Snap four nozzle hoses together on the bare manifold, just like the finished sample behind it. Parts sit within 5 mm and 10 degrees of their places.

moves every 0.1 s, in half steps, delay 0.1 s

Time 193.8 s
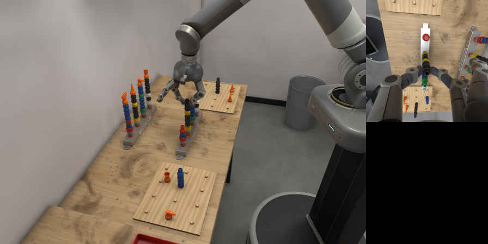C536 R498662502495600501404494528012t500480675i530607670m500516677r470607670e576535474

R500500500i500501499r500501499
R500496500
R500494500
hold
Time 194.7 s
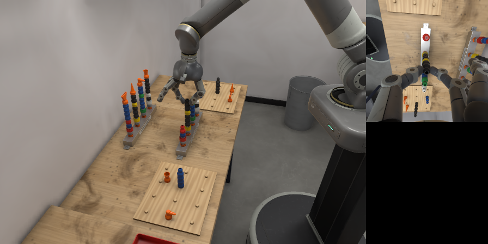C536 R498661502495600501404495528012t500480676i530604672m500515678r470604672e577535474

R500502500t500498500i500505497m500502500
Rt500497500m500503500
Rt500496500m500504500r500502499
Rt500493500i500506497m500508500r500506497
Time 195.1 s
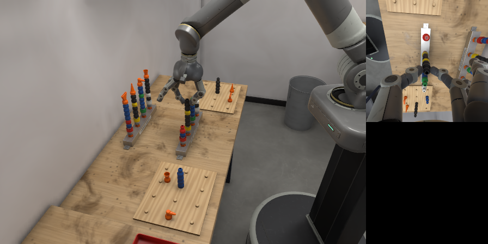C536 R498661502495600501404495528015t500479676i530606670m500517678r470606670e577535474

Ri500511493r500511493
Rt500497500i500513491r500512491
R501500498t500499500i500510492r500510492
R499488492i500507494r500507494
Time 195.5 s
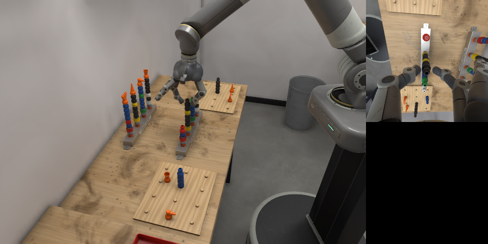C536 R498661502495600501404495528029t500472676i530616664m500524678r470616664e577535474

R498472479i500504496r500505496
R496476451i500505496r500503497
R493496419
R490512403
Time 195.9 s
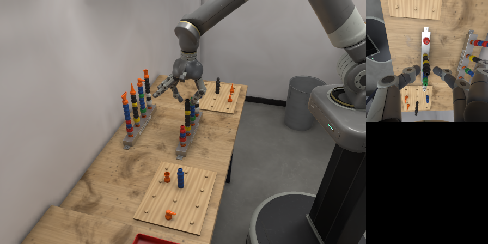C536 R497657497495600501404495528029t500472676i530621660m500525678r470624657e579533471

R490520400i500501499r500504497
R491526401r500503497
R491528401r500504496
R491532401r500501499
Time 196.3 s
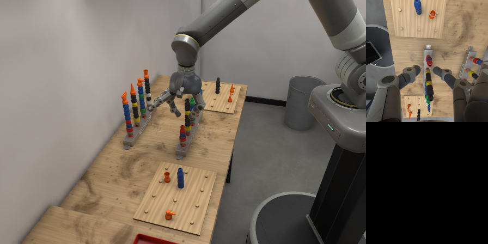C536 R495661478495600501404495528029t500472676i530625657m500525678r470623659e577534463

R493536402
R492538404
R491540405
R490542410
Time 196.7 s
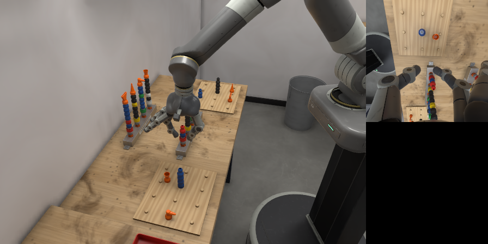C536 R493669453495600502404495528029t500472676i530624657m500525678r470625657e573538453

R493544417
R497542439
R498536462
R499522484
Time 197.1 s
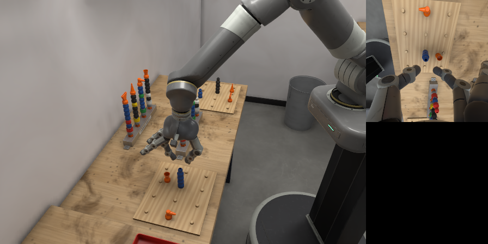C536 R491679436496600502404495528029t500472676i530624657m500525678r470625657e568544444

R499508494
hold
hold
hold
hold
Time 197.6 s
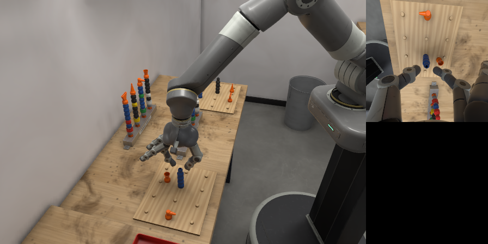C536 R491682433495600501404495528029t500472676i530624657m500525678r470625657e566546443

R502510501
R500522500
R500530500
R499530502
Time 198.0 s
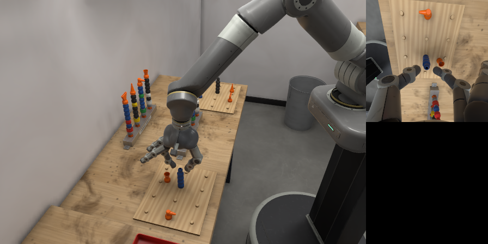C536 R491685433495600501404495528029t500472676i530624657m500525678r470625657e565547443

R499524502
R500518500
hold
hold
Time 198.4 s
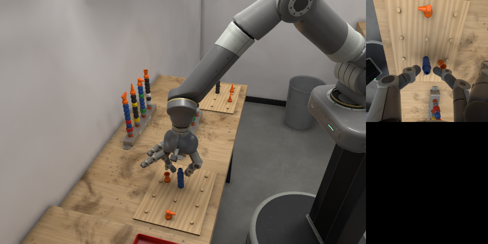C536 R491690433495600501404495528029t500472676i530624657m500525678r470625657e563550442

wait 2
Rt500504500m500496500
Rt500505500m500495500
hold
Rt500505500m500495500
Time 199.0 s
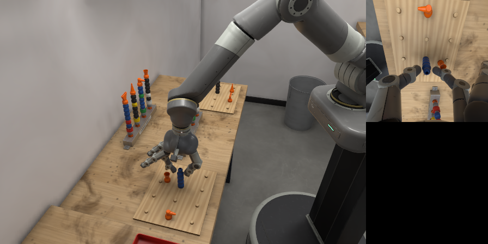C536 R491690433495600501404495528025t500474676i530624657m500523678r470625657e563550442

Rt500505500m500495500
Rt500505500m500495500
Rt500505500m500495500
Rt500501499m500498499
